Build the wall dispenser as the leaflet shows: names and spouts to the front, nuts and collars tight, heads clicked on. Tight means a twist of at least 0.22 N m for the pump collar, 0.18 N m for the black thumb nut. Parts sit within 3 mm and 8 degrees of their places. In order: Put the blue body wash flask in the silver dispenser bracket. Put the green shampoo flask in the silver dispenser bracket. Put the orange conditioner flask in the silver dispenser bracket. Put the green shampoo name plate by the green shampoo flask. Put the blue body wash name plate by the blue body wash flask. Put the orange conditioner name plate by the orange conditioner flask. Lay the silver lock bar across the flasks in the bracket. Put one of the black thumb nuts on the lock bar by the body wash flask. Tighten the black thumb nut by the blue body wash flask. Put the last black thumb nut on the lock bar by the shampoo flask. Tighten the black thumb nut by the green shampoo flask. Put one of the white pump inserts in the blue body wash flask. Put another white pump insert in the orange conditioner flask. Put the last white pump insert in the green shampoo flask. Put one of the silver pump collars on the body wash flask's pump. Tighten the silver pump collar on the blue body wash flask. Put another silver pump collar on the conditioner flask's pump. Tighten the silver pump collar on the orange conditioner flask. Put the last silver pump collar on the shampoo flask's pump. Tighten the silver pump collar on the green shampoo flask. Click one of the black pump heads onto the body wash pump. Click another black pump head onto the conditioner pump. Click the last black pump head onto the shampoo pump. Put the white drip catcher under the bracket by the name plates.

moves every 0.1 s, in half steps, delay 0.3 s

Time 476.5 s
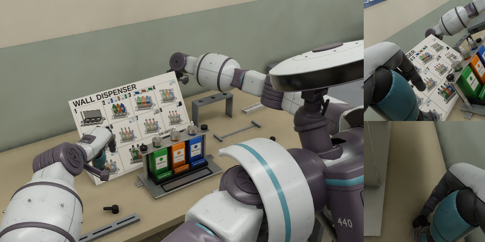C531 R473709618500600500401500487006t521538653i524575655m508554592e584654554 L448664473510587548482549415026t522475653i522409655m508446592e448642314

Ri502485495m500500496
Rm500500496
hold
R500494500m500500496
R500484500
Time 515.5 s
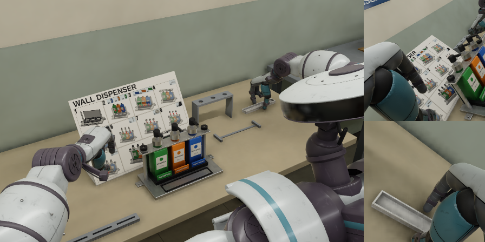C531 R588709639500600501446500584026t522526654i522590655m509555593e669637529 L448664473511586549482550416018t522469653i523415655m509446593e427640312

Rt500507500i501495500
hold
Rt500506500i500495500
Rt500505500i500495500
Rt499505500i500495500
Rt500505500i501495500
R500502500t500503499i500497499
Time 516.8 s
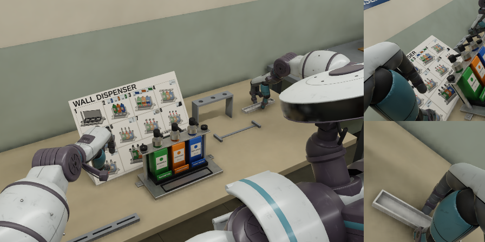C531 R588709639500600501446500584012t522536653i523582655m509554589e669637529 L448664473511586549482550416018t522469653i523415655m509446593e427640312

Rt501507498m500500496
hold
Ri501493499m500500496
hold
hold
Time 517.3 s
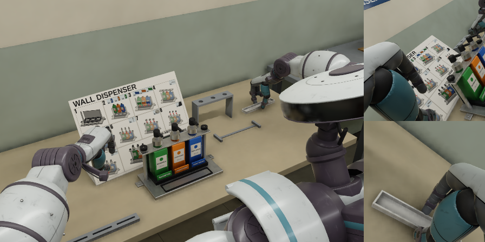C531 R588709639500600501446499584011t521536653i523582654m509554583e669638529 L448664473511586549482550416018t522469653i523415655m509446593e427640312

Rm500501498
hold
R500498500
R500490500
R500480500
R500476500
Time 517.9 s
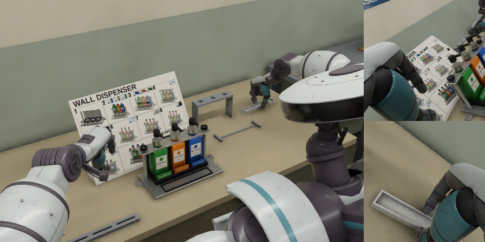C531 R588709639500600501446499584012t521536653i523582655m509555579e670637529 L448664473511586549482550416018t522469653i523415655m509446593e427640312

R500478500
hold
hold
hold
hold
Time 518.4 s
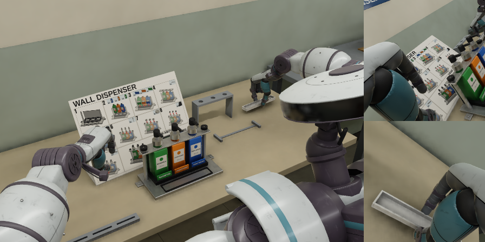C531 R588705639500600501446500584012t521536653i523582655m509555579e670636528 L448664473511586549482550416018t522469653i523415655m509446593e427640312

R497494482
R495486459503500501500t502507499m500501500
R495478436
R493474415503502503500e563476470
R491470398503502503500e571478462
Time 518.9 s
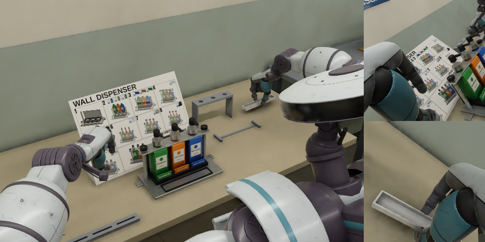C531 R587704636500600501446500584012t521536653i523582655m509555579e674635527 L448664473511586549482550416018t522469653i523415655m509446593e427640312

R490468388505500502500e569482461
R488468383503500503500e562486461
R488468383503502503500
R487470381503502503500
R483474382503500501500
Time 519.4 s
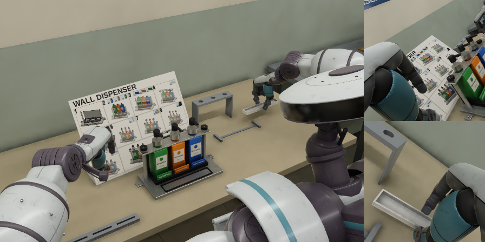C531 R584696608497600506447494584012t522536653i523582655m509556579e692630517 L448664473511586549482551416018t522469653i523415655m509446593e427640312

R473478384503500501500e528494479
R463484386503500503500e515492488
R453488387503500503500
R445494390501500502500
R440498392501500504500
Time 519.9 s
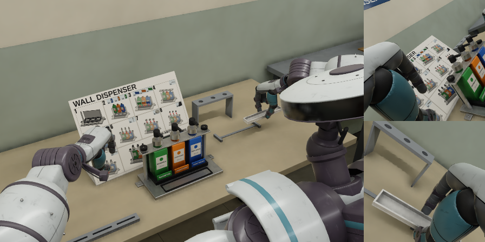C531 R579690579495599510448489584012t522536653i523582655m509556579e702629510 L448664473511586549482550416018t522469653i523415655m509446593e427641312

R434500394503500503500e462498529
R431500398503500503500e444492538 Le502500499
R424504403503500503500e430492546
R416506408503500503500e407496555
R410510415503502503500e392500560
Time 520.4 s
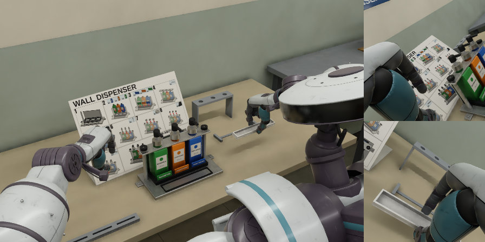C531 R564689550492599514448484584012t522536653i523582655m509556579e694629515 L448664473511586549482550415018t522469653i523415655m509446593e427641312

R406512420503502503500e377504560
R401510426505500502500e364506554 Le498498501
R399512427505500502500e358508548
R399510427503500503500e352508537
R399512427503500503500e350516527
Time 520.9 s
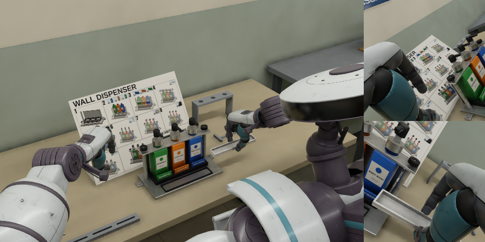C531 R540691527490598518450480584012t522536653i523582655m509556579e664630530 L448664473511587549482550415018t522469653i523415655m509446593e427641312

R402514433505500502500e350518516
R413526452503500503500e376522506
R430536473503500503500e408524501
R456536497
R478532510
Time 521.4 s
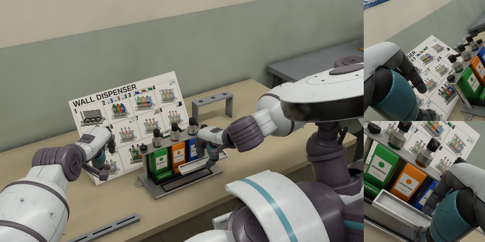C531 R513695508488597522450475583012t522536653i523582655m509556579e626634536 L448664473511586549482550415018t522469653i523415655m509446593e427640312

R493518511
hold
hold
R500500500
hold
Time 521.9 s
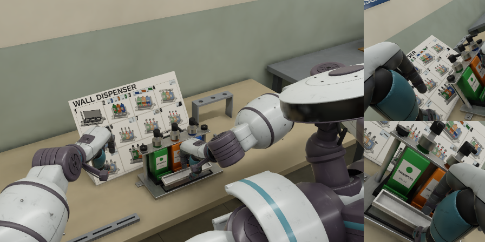C531 R505702509487596523451474583012t522536653i523582655m509556579e619638536 L448664473511586549482550416018t522469653i523415655m509446593e427641312

R500506500
R500510500
R500512500
R500510500
R500510500499498498500
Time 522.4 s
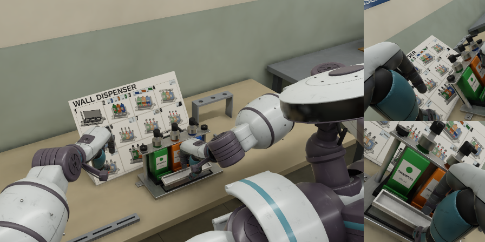C531 R505703508487596523451474583012t522536653i523582655m509556579e619639536 L448664473511586549482550416018t522469653i523415655m509446593e427641312

R500510500
R500510500
R500508500
R500506500497500499500e500496500
R500504500495500498500
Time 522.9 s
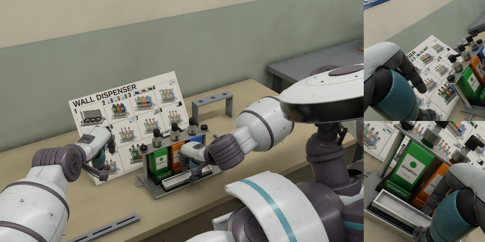C531 R505706508488597522450474583012t522536653i523582655m509556579e619641536 L448664473511586549482550416018t522469653i523415655m509446593e427641312

R500502500
hold
hold
Rt500505499i501493499
Rt500502500i500498500
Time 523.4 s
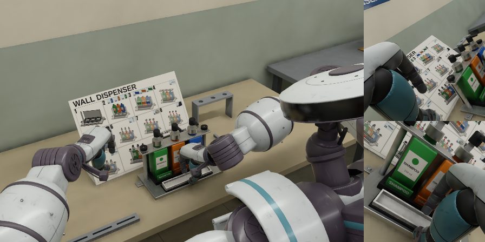C531 R505707508489597520450477583012t522536653i523582655m509556579e619640536 L448664473511586549482550416018t522469653i523415655m509446593e427640312

Rt500499500i500501500
hold
Rt500499500
Rt500499500i500501500
Rt500498500i500502500
hold
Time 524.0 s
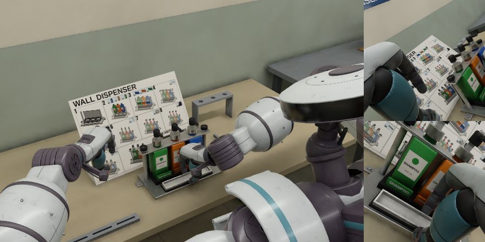C531 R505707508489597520450477583015t522535654i523584655m509556579e619640536 L448664473511586549482550416018t522469653i523415655m509446593e427640312

hold
Ri499502500
hold
R501490497
R502476495
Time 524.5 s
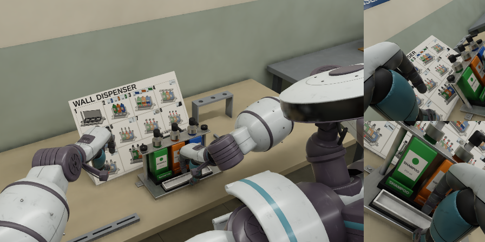C531 R505707508489597520450477583017t522533654i523585655m509556579e619640536 L448664473511586549482550416018t522469653i523415655m509446593e427640312

R507462489t500499500i500499500m500499504e500476500
R513450482m500498508e503464501
R527442487500496500500i500498500m500498509
R542438503501488502500m499500509e568458500
R559442527502480506500t499499500m500500503e617448494
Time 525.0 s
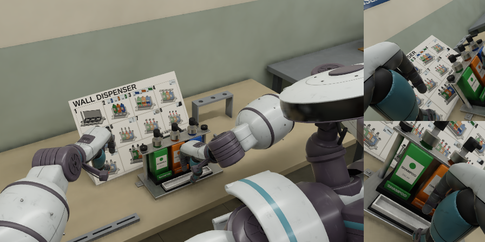C531 R506700506488597520450477583017t522533653i522586655m509555583e620636536 L448664473511586549482550416018t522469653i523415655m509446593e427641312

R571450546503472507500m500500503e658458483
R577456556504470509500m500500503e685478470
R578456558504468509500e688492454
R578456560504468509500e682496439
R581456561504468511500e677496424
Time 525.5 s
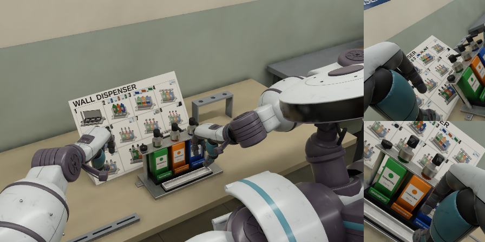C531 R520687511481596520438473573017t521532653i522585655m509554590e652626533 L448664473511586549482551416018t522469653i523415655m509446593e427641312

R584454562506466511500
R585452562508466510500
R585458562506468511500
R575460557506470511500
R563466549505474509500
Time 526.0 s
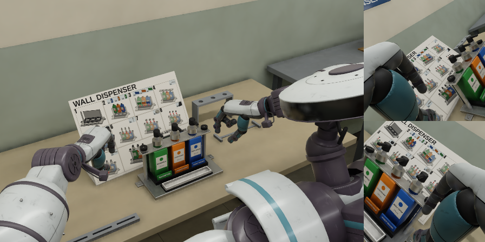C531 R540674527467593517422463550017t521532653i522585655m509554593e696624514 L448664473511586549482551416018t522469653i523415655m509446593e427640312

R552470540505480509500
R540476532505484507500
R527484522504488505500e519498478
R512492510
R504498505
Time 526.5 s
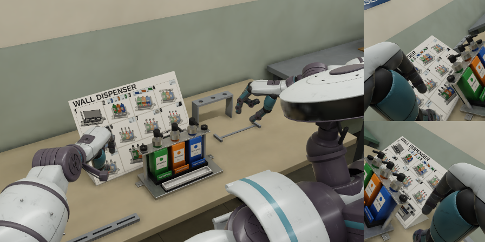C531 R557663539454588515417452528017t521532653i522585655m509554593e714626498 L448664473511586549482551416018t522469653i523415655m509446593e427640312

hold
hold
hold
hold
hold
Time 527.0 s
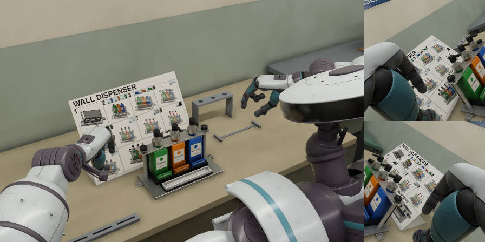C531 R560662542452587514417450525017t521532653i522585655m509554593e715625497 L448664473511586549482550416018t522469653i523415655m509446593e427640312

hold
hold
hold
hold
hold
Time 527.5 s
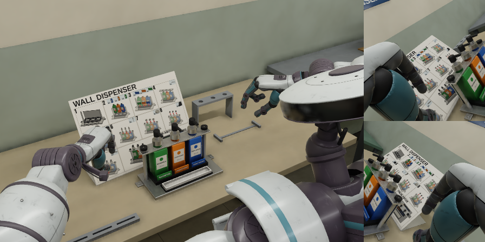C531 R560662542453587514417450525017t521532653i522585655m509554593e715625497 L448664473511586549482550416018t522469653i523415655m509446593e427640312

hold
hold
hold
hold
hold
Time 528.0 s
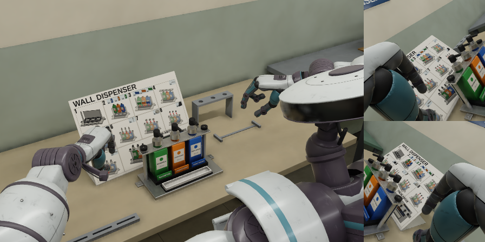C531 R560662541453587514417450525017t521532653i522585655m509554593e715625497 L448664473511586549482550416018t522469653i523415655m509446593e427640312

done
